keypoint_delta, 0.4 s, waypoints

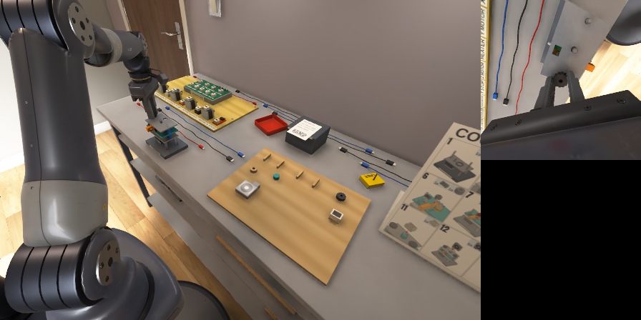R -316 398 696, 0 100 0, -8 0 -100, 24. Base. Camera 522, 0 67 74, 100 0 0

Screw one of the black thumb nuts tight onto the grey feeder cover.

R500501500528500479470500522 B500500500
